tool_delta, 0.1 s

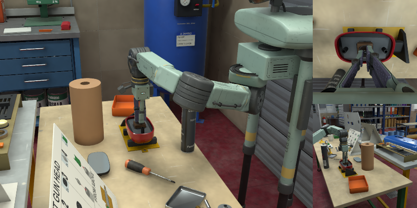R -56 595 1252, 0 100 0, -26 0 97, 7. Base. Camera 690, 0 39 92, 100 -1 0

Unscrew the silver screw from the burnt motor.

R500502498500500452498 B500500500
